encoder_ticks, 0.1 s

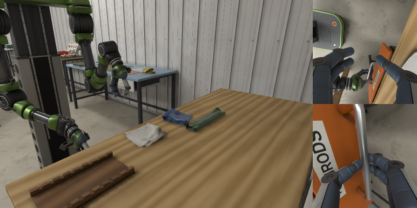R joints -24 -5 83 -103 -25 -73, 595 -84 746, 70 0 -71, -71 0 -70, 0, tips 0 -8 143, 12 4 145, -12 4 145. L joints -10 11 128 -10 -100 -169, 513 166 986, 0 0 -100, 99 10 0, 41, tips 0 29 145, 12 -28 146, -12 -29 146. Torso joints 598. Base. Camera 1307 -412 1279, -65 68 -34, 73 68 -1
1773,1993,2993,871,1766,1215,0,0,-8,143,12,4,145,-12,4,145,1937,2173,3502,1935,916,120,41,0,29,145,12,-28,146,-12,-29,146,598,0,0,2048

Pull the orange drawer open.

1742,1939,3051,893,1738,1196,0,0,16,128,12,-15,134,-12,-14,134,1937,2171,3505,1935,916,120,41,0,30,145,12,-29,146,-12,-29,146,598,0,0,2048
